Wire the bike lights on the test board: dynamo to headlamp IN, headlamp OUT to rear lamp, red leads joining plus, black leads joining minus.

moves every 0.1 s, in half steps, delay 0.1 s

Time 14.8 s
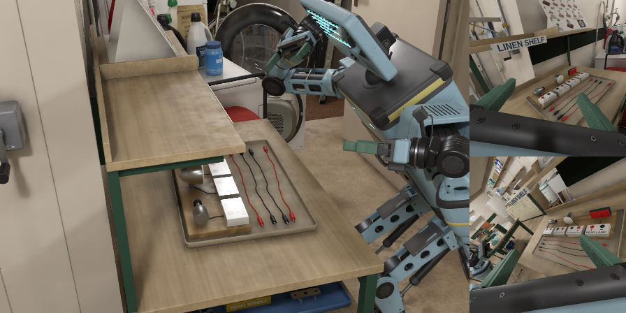C527 R537629654450529418430543558110e541674741 L565635524410506544542539582110e643703502

hold
B502503500
B506509501
B512517501
B516524501
B519529502
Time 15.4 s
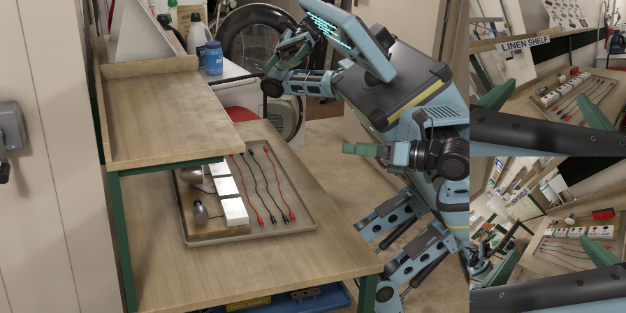C527 R535629649450529418430543557110e539674737 L563635519410506543542539582110e641703498

B520530502
B518527502
B515521501
B510513501
B503505500
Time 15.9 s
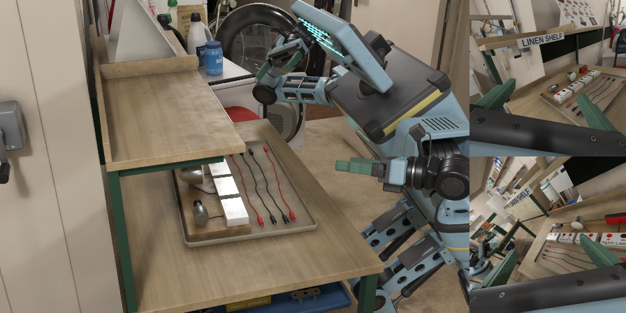C527 R528629632451529418430543557110e531674720 L556636502410506543542539582110e635703482

hold
hold
hold
hold
hold
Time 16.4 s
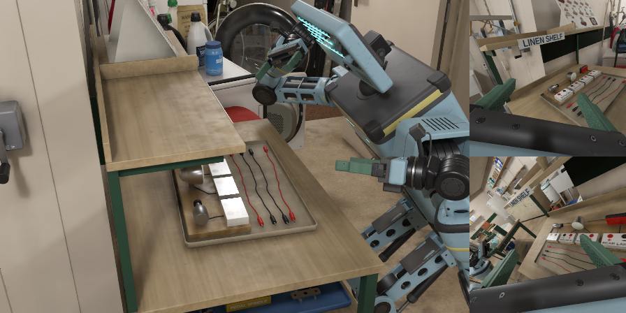C527 R528629632451529418430543557110e531673719 L557635502410506543542539582110e635703480

hold
R500498500 L500498500
R502488500e507486509 L500488500e500490500
R502472500e512466516 L502472500e500474500
R502458502e514452516 L504458501e502460498
R502448500e511446511 L502448500500500502500e503450494
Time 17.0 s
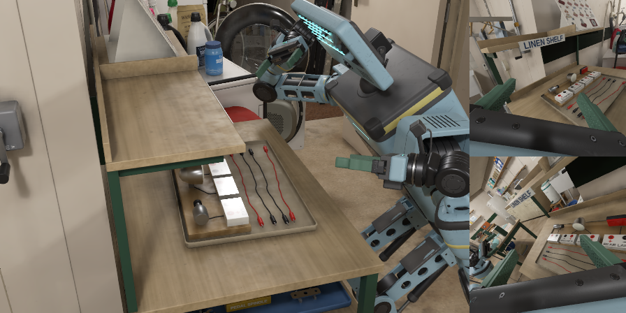C527 R528626632451529418430543557110e532670720 L557632502410506543542539582110e635700480

R500448500500500502500e509446507 L500448500e501450494
R500456500e509456507 L500456500500500500500e501456496
R498464500e509462507 L500464500e500460500
R498464500e509462507 L498464500e502462500
R498470500500500498500e511466507 L498470500e502466502
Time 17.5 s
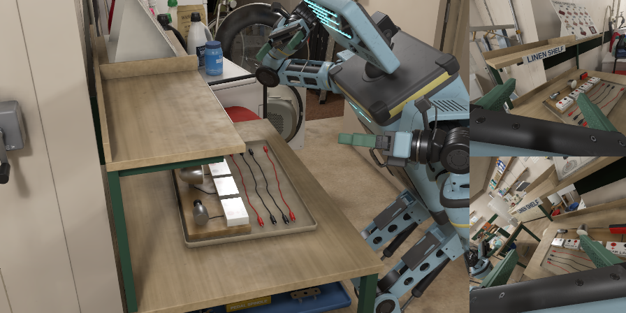C527 R528613632450528418429542557110e535656722 L557619502410506543542539582110e635688479

R498482500e513478510 L498482500500500498500e501478506
R498496500e509492507 L498496500
hold
hold
hold
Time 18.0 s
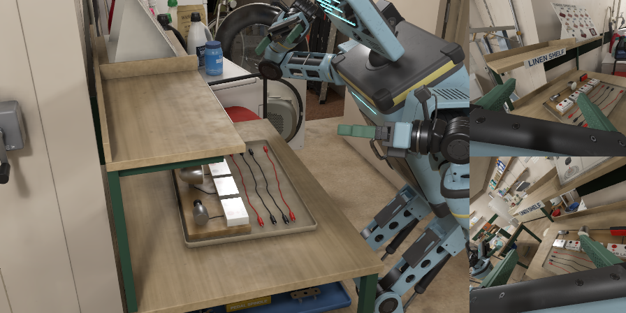C527 R528609632451529418430543557110e537652724 L556616502410507543542539582110e635683480

hold
R506500499498496498500 L495496505504502501500
R514504498499492494500 L490494513508506501500
R527510495497484490500 L481490526516512500500
R537512491496476485500 L473486537522518501500
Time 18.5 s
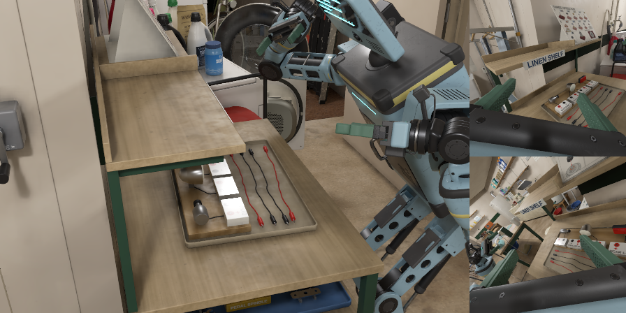C527 R529609632454529416429544555110e537652724 L556615503411505545544537582110e635683480

R546514490494472481500 L468484544526520501500
R550516490495470479500 L468482544530522502500
R551512493493468479500 L468484542532522500500
R553504495491470479500 L469484538533520498500
R553496499489470478500 L471484537533518498500
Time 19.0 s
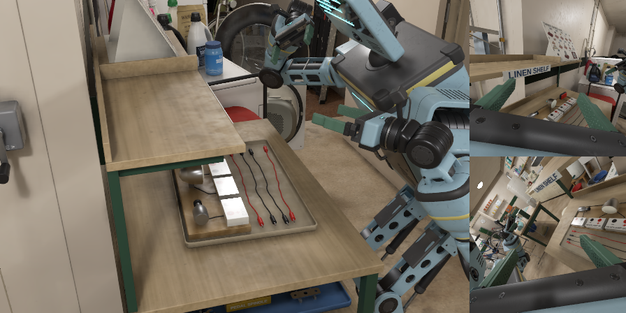C527 R541613630482530406426559533110e537660722 L547611514421491560559516579110e630682479

R552490503487470478500 L473486535533518496500
R550484506484472480500 L472488531533516494500
R549482508484474480500e495534473 L472490527535514494500
R543478510484476480500 L473490523535512494500
R528484506490484487500 L475492521533512492500
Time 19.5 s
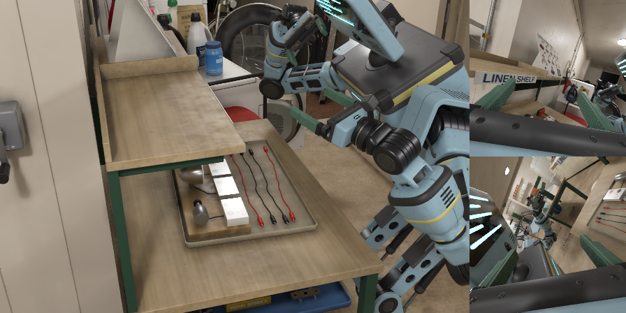C527 R555610631512518402434575506110e537669717 L539607523430474566570490570110e624683479

L484496512519508494500
R502498500 L495498505506502499500
L500500500
hold
R498500500500500498490 L500502500500500500490
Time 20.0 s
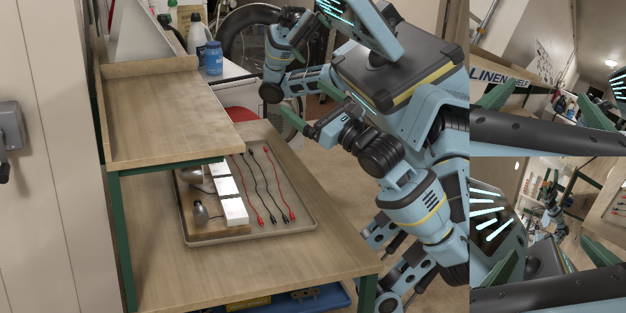C527 R559608631520513403439579498110e536671715 L536606526433466566574477564110e621684480

R492498503499500496500 L495506505504502499500
R483492506497500490480 L488512515508506497482
R466484510496498481500 L479524525515510494500
R452476514493498473489 L469532534521512491490
R445472517490496466500 L465536536528512487500
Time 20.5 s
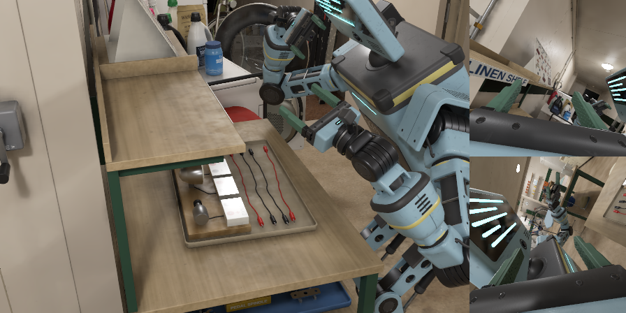C527 R555606633521510403445584496090e537672715 L533609529435463566576472559090e619687482

R443470521488496464490 L466534532532510486490
R443468523486496464500 L467530524535506482500
R446466525485494464490e500516484 L465526518533502480489
R450464526482492465500e499516480 L466520512531500480500
R454462528482492469490e498514482 L467514508529498478490
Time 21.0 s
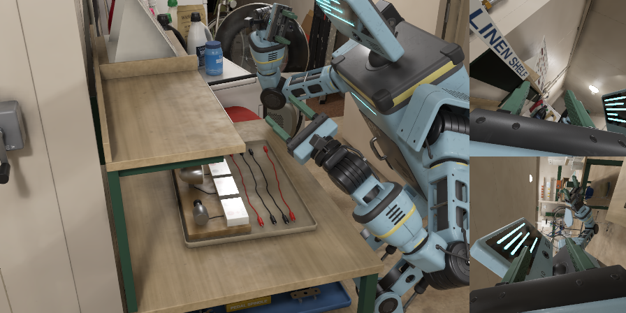C527 R540598639526491404476596484059e537676712 L523618536433454559573446541058e617692486

R459458533480492471500 L469508506529496476500
R467452534476492471489 L473506505527494475490e515366431
R473448535473492472500 L476504501524494473500e504378450
R479444538471492476490 L474502497522494469490e496402469
R483442538471492478500 L476500501520496466500
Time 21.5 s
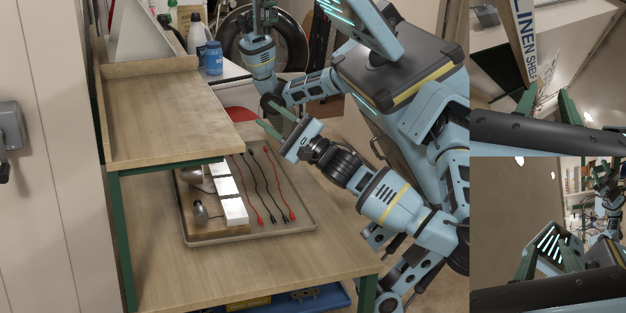C527 R530586647528464411505593464038e536679708 L516620538422456544558423526038e620667473

R489440539471492478500 L479500503517498466500
R493438539469492478500 L485500506515500466500
R497436538469492478500 L491502507513502463500
R497440536469494476500 L493506507511502463500
R498442532471496474500e497498496 L495508505509502463500
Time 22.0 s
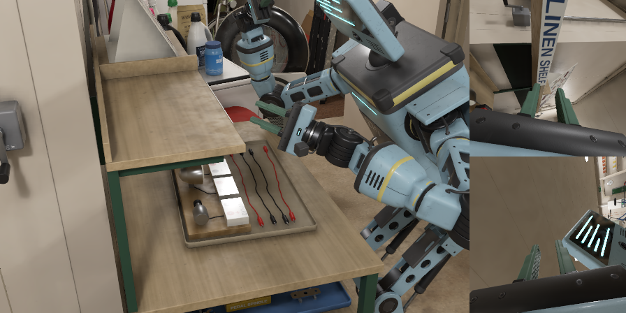C527 R527570658524436427526576441028e535679703 L511620539410476537530405513028e617650470

R494450528473496472500e501496508 L499512506507504461500
R491456521476496471500e508490531 L501514504507504461500
R487466510480500467500e520482561 L504520501507502463500
R482476502486502464500e533468591 L506524499507502463500
R477492491493504463500 L507528495505502462500
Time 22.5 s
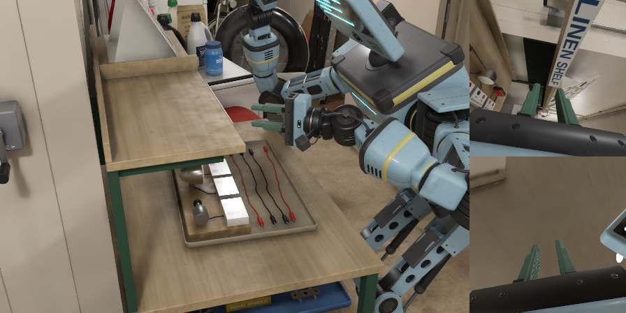C527 R525557664505417445545551427028e536677710 L510624540408506538496400505028e617640469

R474506483497504461500 L509532493505502462500
R469520476503506462500 L511534493505500460500
R465530473509508463500 L513536490505500460500
R464540469513510463500 L514538486505500462500
R466550467517512464500 L514540482505498462500
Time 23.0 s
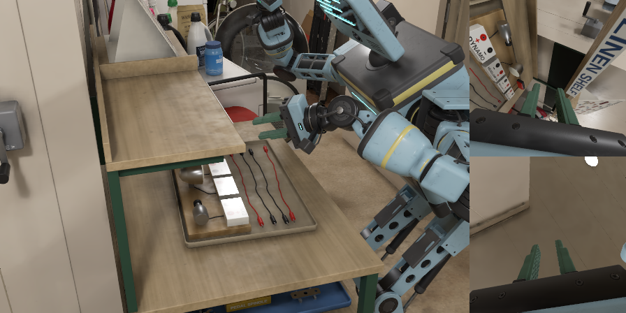C527 R518559658475420446557533425028e553656740 L513632538415535540462408500028e616637470

R466558465520512466500 L516540482505498462500
R468564466524510469500 L518538482505498462500
R470570466526508469500 L521540479505498462500
R474572466528506471500 L523540477505498462500
R478576467530506474500 L523540475505496462500
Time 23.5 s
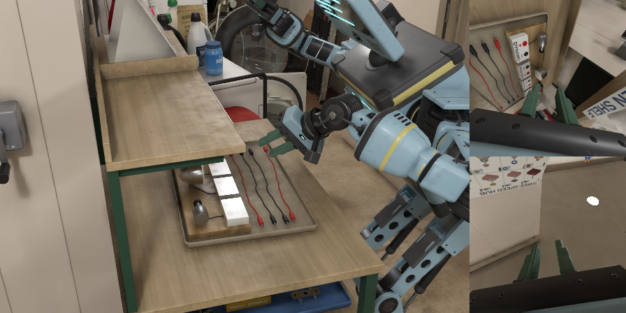C527 R510574649448443436559530425028e563640748 L518643533432560541432427495028e616637470

R480578469532506474500e513472506 L525540475505496462500e496500499
R481582473533504476500e510480503 L527540475505496462500e498496500
R485582478533502478500 L527538475507496463500
R488586480533502476500e504484499 L530538474507496463500
R492580483535502478500e502480498 L532536472507496463500
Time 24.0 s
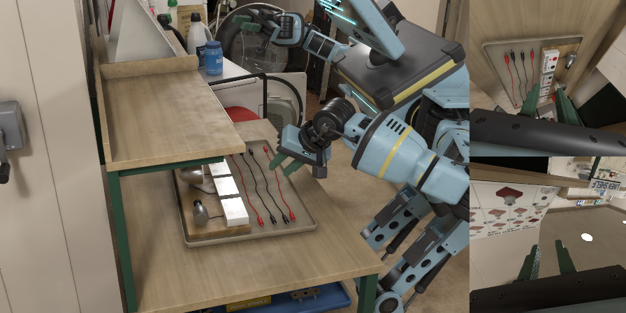C527 R504595641436475427563537432028e565635749 L525654526455578543411455489028e615636470

R494580485535500480500e498486498 L532534470505494462500
R493582489535498480500e496490498 L534534472505494462500
R497582496535498480500e497488496 L532530474506496467500
R498582498535496480500 L529528476506496471500
R502578500535494482500 L522520483505496478500
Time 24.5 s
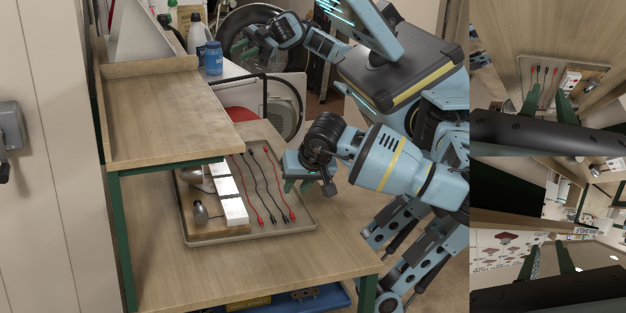C527 R502616638434511425570545445028e565631749 L534663519481586547402488483028e615638470

R503578504535492482500 L513512490502498486500
R505576511535492480500 L505506495501500492500
R504574513535490480500
R506570517533488482500 L500500500500500500500
R507566521531488482500
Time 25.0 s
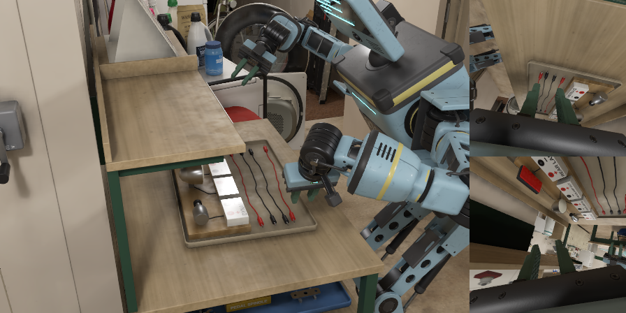C527 R503637639444545430581547465028e563630747 L538666516491586549402501481028e614639470

R509566525531486480500
R509564527531486478500e491494495
R510558532529484478500e493492495
R511552538527482479500
R510548546523482477500
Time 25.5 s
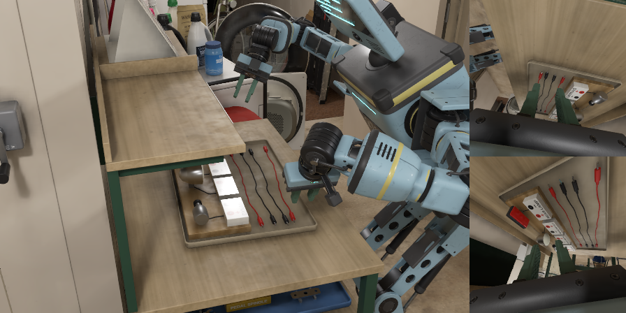C527 R504654646463572441592537488028e561630746 L538666516491587549402500481028e614639470

R509544552521480475500
R508538562520480472500
R507528569514480472500
R504516579506482471500
R502504581499486474500
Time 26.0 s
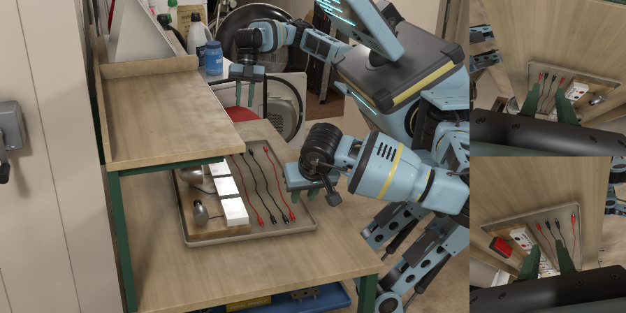C527 R507666661492587452598515511028e560632746 L538666516491587549402500481028e615639470

R500498563499490480500
R499496540498494488500
R500498518
hold
hold
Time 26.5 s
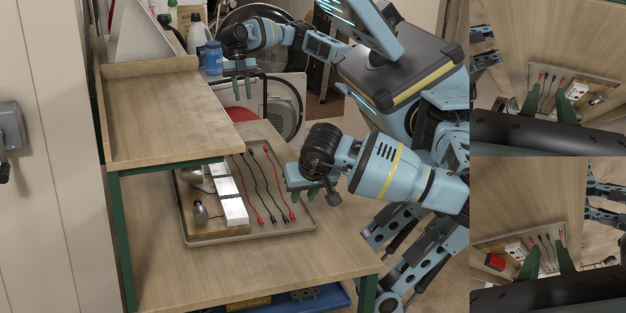C527 R506666676510586451598500519028e563634748 L538666516491587549402500481028e615639470

hold
R500500488
R502500470e491488493
R505502444
R508500422
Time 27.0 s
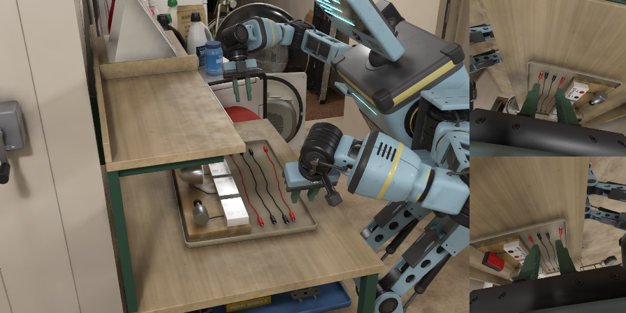C527 R507666671510587451598500519028e561633747 L538666516491587549402500481028e615639470

R508502406
R509502398e451478459
R510502394500502500500
R510502394
R509502396
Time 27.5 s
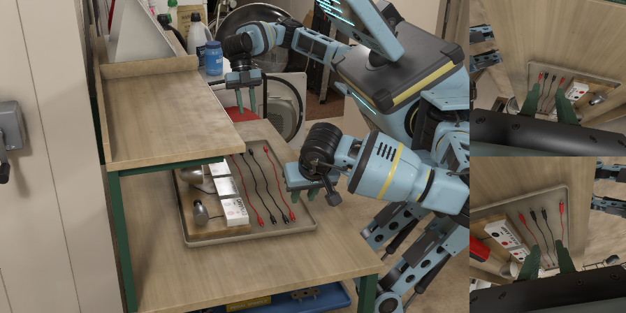C527 R510666645510587451598500519028e549628737 L538666516491587549402500481028e614639470

R510502394500500502500e446474431
R510502394e451470427
R510500394
R507502396
R507502396e459486412
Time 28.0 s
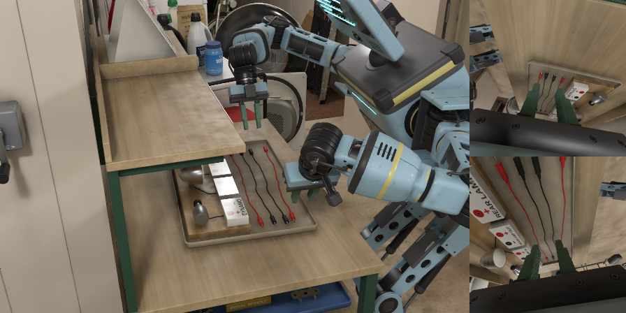C527 R513667616510587451598500519028e535622718 L538666516491587549402500481028e614639470

R510502394e465482409
R510502394500500502500e472484408
R509504396e476488404
R509508396e480496403
R509516396e486500403
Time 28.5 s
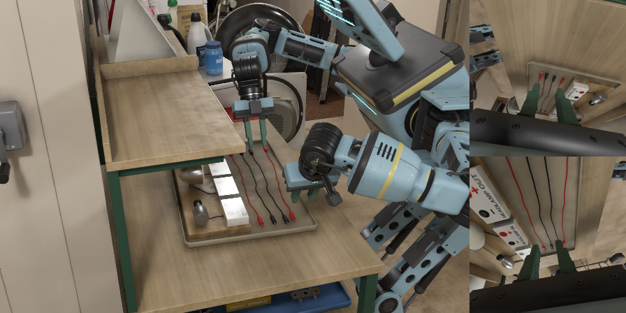C527 R516668587510587451598500519028e526618693 L538666516491587549402500481028e614639470

R511528399e490508402
R512540405e494518406
R511550413e499522415
R510558423e502528424
R510558435e503534432
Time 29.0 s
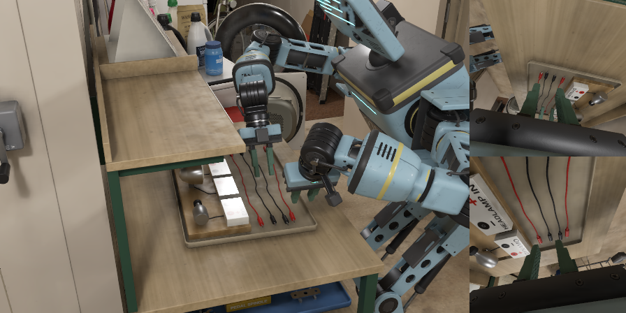C527 R519678561510587451598499519028e524621667 L538666516491587549402500481028e614639470

R508546455 Le502494498
R505528474
R501512490500500502500
hold
hold
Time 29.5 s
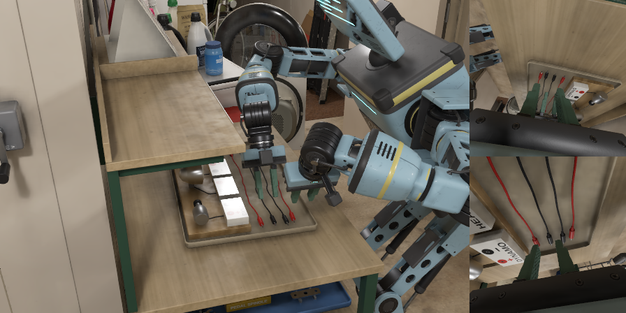C527 R521687552510587451598500519028e525627656 L538666516491587549402500481028e615638470

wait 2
R503508494500500500492
R504516484
R508530473
R511540465500498500500
R510542469
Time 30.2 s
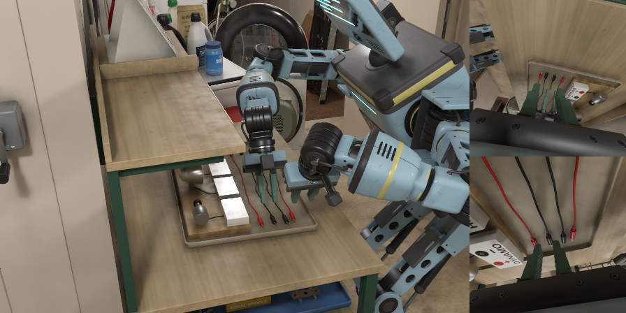C527 R522690549510587451598500519020e525629652 L538666516491587549402500481028e615638470

R505532476
R502522486
R503514492
R501508496
hold
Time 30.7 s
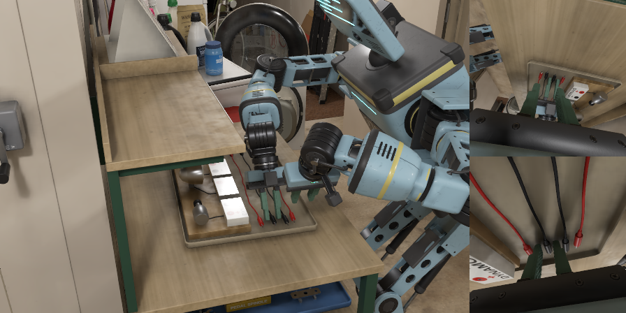C527 R524698544510587451598500520020e527635646 L538666516491587549402500481028e615638470

R500502500
R500502500500500500480
hold
hold
hold
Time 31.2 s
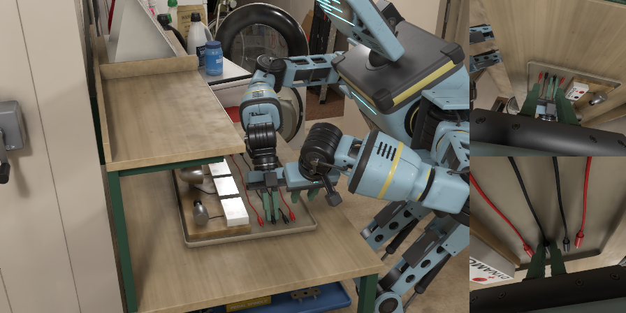C527 R523698543510587451598500520010e527635646 L538666516491587549402500481028e615638470

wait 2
R500488502502498500500
R498474504503496504500
R493458509507490511500e504462499
R490454515510484517500e508452497
R486462518513480522500
R481472520515478524500
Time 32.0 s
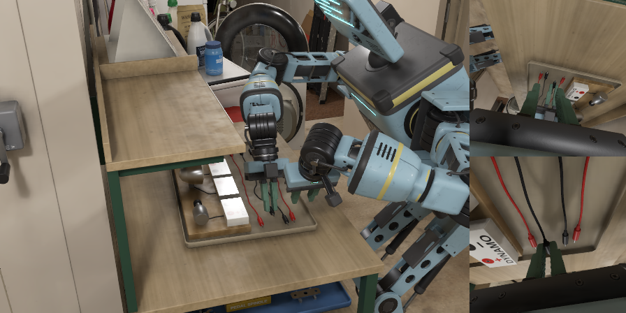C527 R522691545507589456596506527010e528629646 L538666516491587549402500481028e615639470

R481482520515478526500
R481482520515476526500
R485484520517476526500
R484482518517478526500
R486482518515478526500
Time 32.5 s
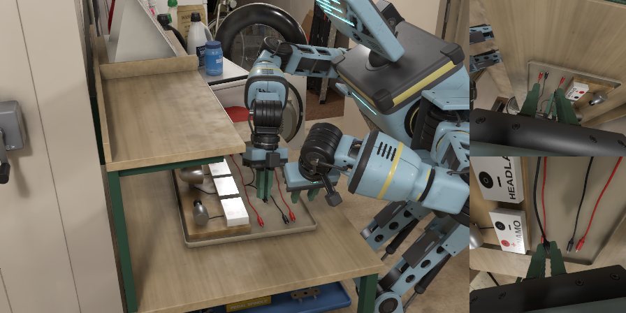C527 R518685551492595468584523549010e530620644 L538666516491587549402500481028e615638470

R486484518515476526500
R486486518515476526500
R486488516517478526500e515470494
R486488516517478526500e515470494
R488486517515476526500e512472498
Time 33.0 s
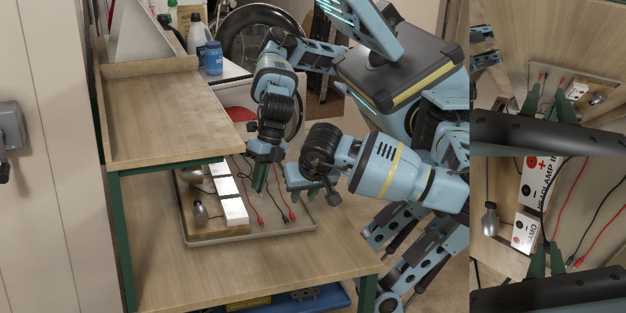C527 R514681555474594478564534569010e533613643 L538666516491587549402500481028e615638470

R488488519515476524500e512474502
R488490519515478526500
R490492517515478526500
R490492515517478526500e506488503
R490492517517476526500e497498506
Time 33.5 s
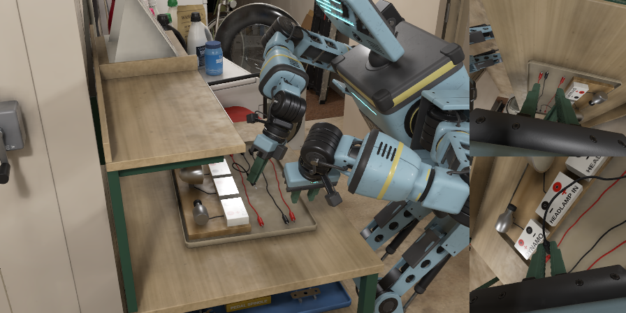C527 R511678560455588483538536585010e537606643 L538666516491587549402500481028e615638470

R490494517515476526500
R490496517515478526500
R492496515515478524500e495502509
R494496515515476526500e494502511
R492500517515476526500e499496508
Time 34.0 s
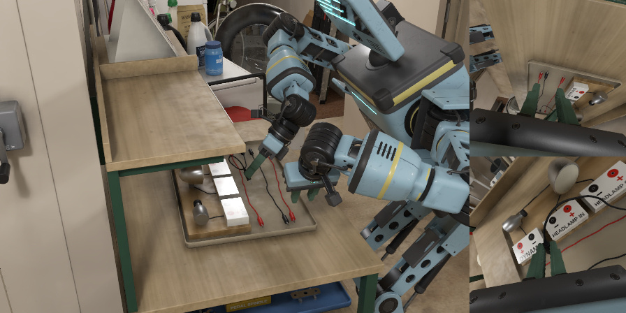C527 R508677564438577484510529595010e536605645 L538666516491587549402500481028e615638470

R494500517517478526500e495504507
R494500517517478526500e491508511
R494502517515478526500
R492502517515478524500e494502511
R494504515515478524500e488512517
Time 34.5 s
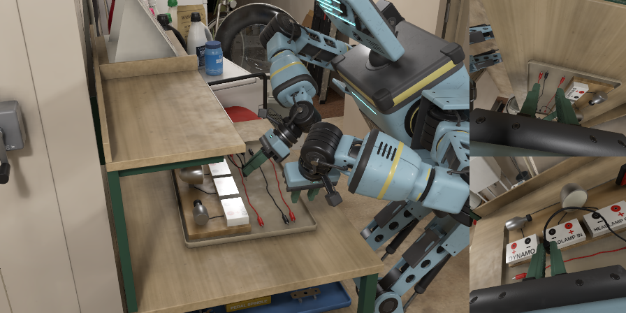C527 R506677569424562479484514598010e535605647 L538666516491587549402500481028e615638470

R496504516513480522500e490510513
R496504512508486515500e497500506
R499502506505492509500
R499502504503496504500
hold
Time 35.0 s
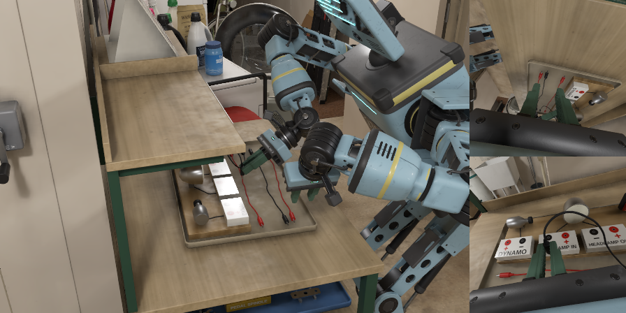C527 R505678572419551472468501595010e534606650 L538666516491587549402500481028e615638470

hold
hold
R491500495
R477504491
R460508485
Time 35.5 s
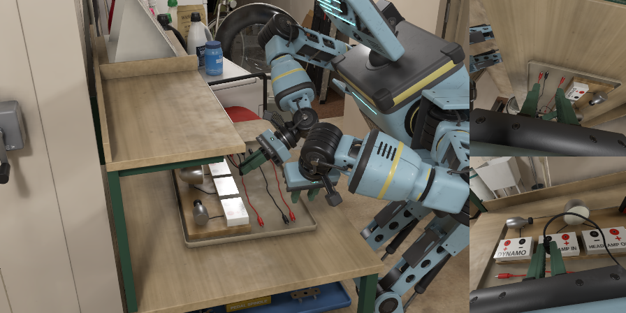C527 R504678572418550472467500595010e534606650 L538666516491587549402500481028e615638470

R448510481
R450512481
R458514482
R475516489
R490518497
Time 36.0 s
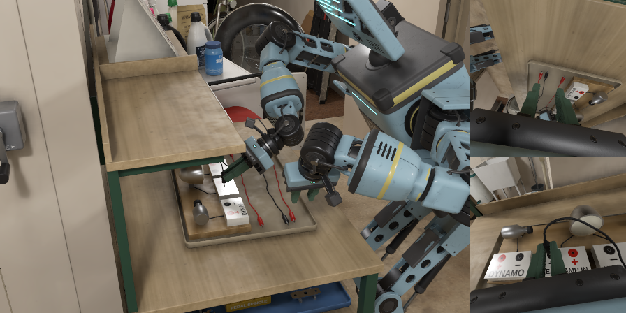C527 R492681567418550472467500595010e532611648 L538666516491587549402500481028e615638470

R498514500
R500512500
R500510500
R502510500
R502508498
